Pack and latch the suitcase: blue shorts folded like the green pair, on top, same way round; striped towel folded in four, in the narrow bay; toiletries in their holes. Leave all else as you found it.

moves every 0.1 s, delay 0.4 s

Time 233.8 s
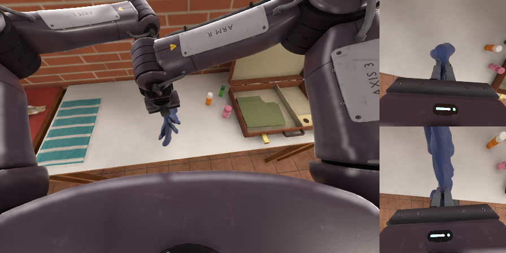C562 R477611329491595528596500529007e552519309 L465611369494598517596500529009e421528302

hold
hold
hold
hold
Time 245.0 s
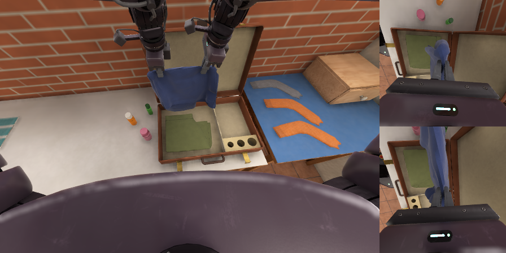C561 R515584359479596520490478597007e587505295 L474584355493597522491478597006e424503290

hold
hold
hold
hold
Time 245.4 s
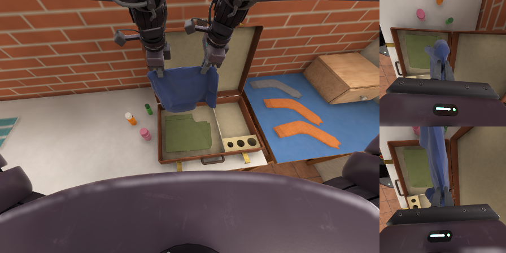C562 R515584359479596520490478597007e586505295 L474584355493597522491478597006e424503290

hold
hold
hold
hold
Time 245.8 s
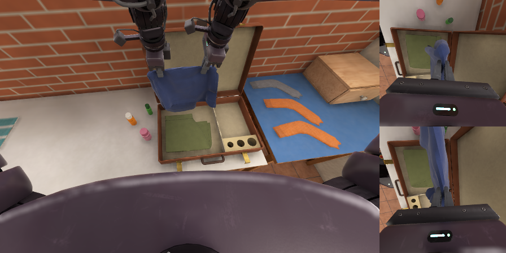C562 R515584359479596520490478597007e586505295 L474584355493597522491478597006e424503290

hold
hold
hold
R499502504 L499502504
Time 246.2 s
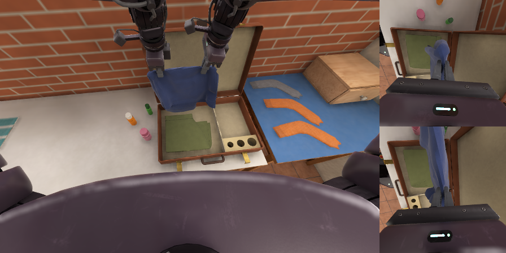C562 R515584359479596520490478597007e586505295 L474584355493597522491478597006e424503290

R498505509 L498505510
R497509515 L496509516
R497512519 L495512519501500500500
R497514519501501500500 L495514520
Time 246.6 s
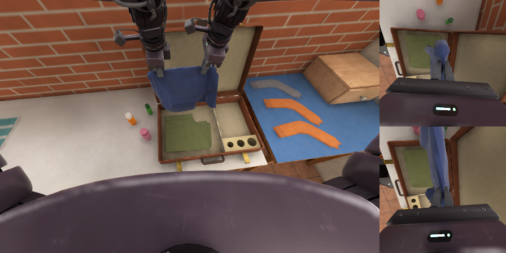C562 R515584359479596520490478597007e586505295 L474584355493597522491478597006e424503290

R497515518 L496515518
R497515515 L497515515501500500500
R498515513501500500500 L497515514
R499516511 L497516512501500500500
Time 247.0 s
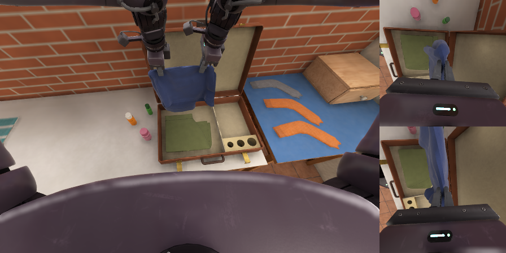C562 R514589367479596520490478597007e582508298 L472589363493597522491477597006e426506293

R499518510 L498517510
R499519508502501500500 L499518508502500500500
R500519507 L499520506
R500520505502500500500 L499521504502500500500e506511507
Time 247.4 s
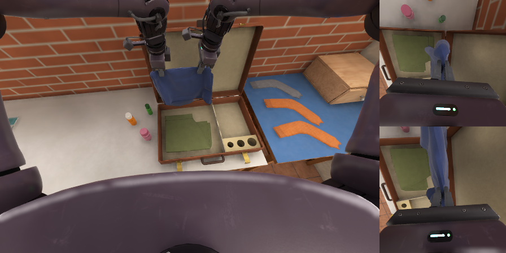C562 R513596374479595521491477597007e578512302 L471596370493597523491477597006e429511297

R499521504 L499521504
R500523503502500500500 L499522503502500500500
R500523503502500500500 L499523503502500500500
R500523501502500500500 L499523500502500500500
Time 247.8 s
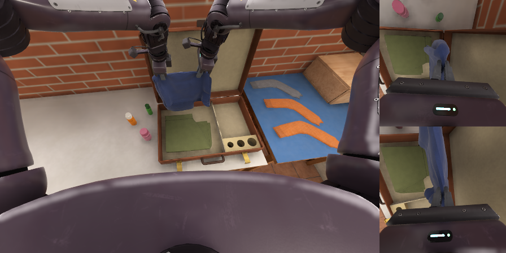C562 R512605378479595522492475597007e575517306 L471605374493597524491475597006e431516300

R501522498 L500522498e498521507
R501522495502500500500 L500522495502500500500
R501522493 L500522493
R501522490 L500521490
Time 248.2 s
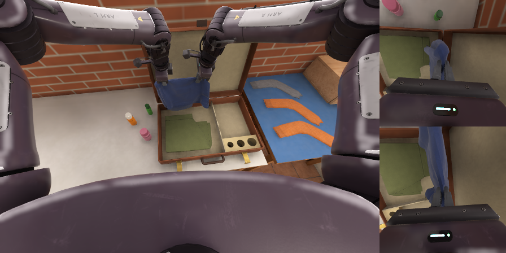C562 R512616380478595524492473596007e574523308 L470616376492596526492473596006e432521303

R501521489502500500500 L500521489501500500500
R501521488 L501521488502500500500
R502520488 L501520487
R502519487501500500500 L501519486501500500500
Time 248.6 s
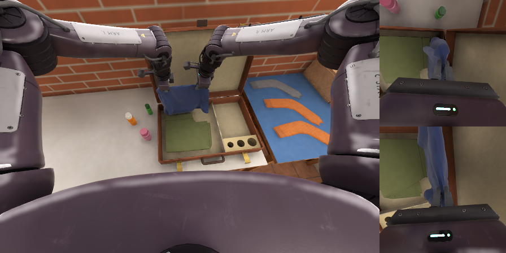C562 R512626378478594526492471596007e575528310 L471626375492596528492471595006e430527305

R501517486502500500500 L500518486501500500500e494518502
R501516484e507516501 L500516484502500500500
R502516483501500500500e511520500 L500515482
R502515481e512521499 L501515481
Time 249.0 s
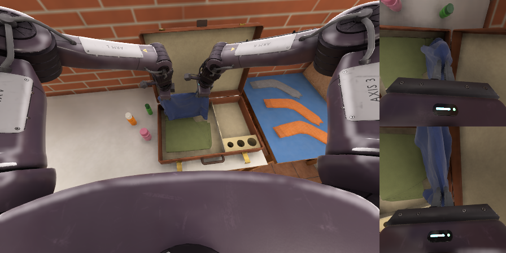C562 R513636374478594528492470595007e577532310 L471636370492595530492469595006e428532305

R502514480501500500500 L502515481501499500500
R503514480 L502514480
R502514480502500500500 L501514479501500500500
R501514479 L500514479
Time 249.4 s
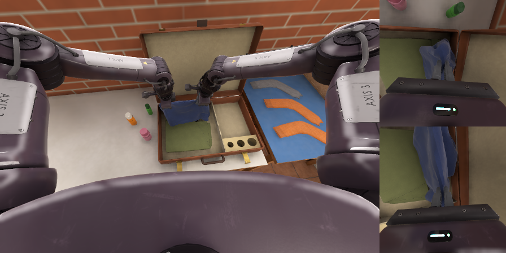C562 R513643367478593529492468595007e581538310 L472643363492595532492468594006e425537306

R502514479 L501513479501500500500
R502514480501500499500 L501513480
R502514480 L501514480501500500500
R502513480501500500500 L501514480
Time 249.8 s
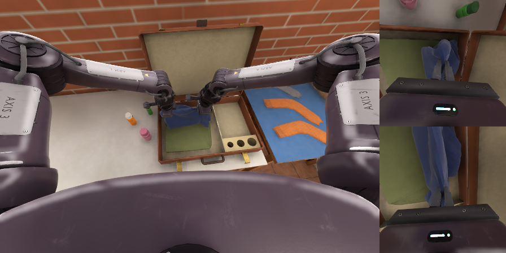C562 R514651357478592531492466594007e586544309 L472651354492594533492466594006e423541306

R502514480e507514498 L501514480501500501500
R502514480501500500500e508519496 L501513480502500501500e497517500
R502513480502500500500 L501513480
R502513480 L501513479501500500500
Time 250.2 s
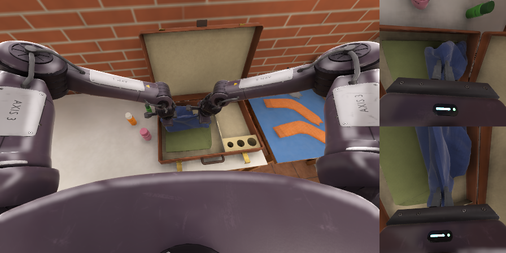C562 R514657349478592532492465593007e588547309 L473657345492594534492465593006e422545306

R501513480501499500500 L501513479501500500500
R501513480 L501513479
R502513480501500500500e504515496 L501513479501500500500
R502513480e508519493 L501512480e500516498
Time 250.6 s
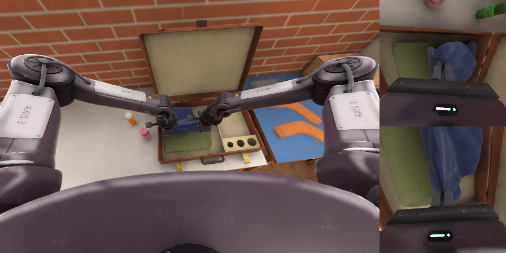C562 R515663342478591534492464593007e590552308 L474663338491593536492464593006e421551306

R502512479e506517494 L501512479e495519496
R502512479 L501512479e497518496
R501512480e504514495 L500512479e501513498
R501511481e507517492 L500511481
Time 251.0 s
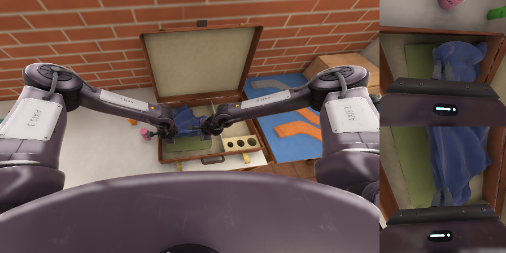C561 R516669333478591535492463593007e592557306 L474669329492593537492462592006e422555306

R502509483e505514493 L501509483
R502506487 L501506487
R501505491 L500504491
R500502495 L500502495
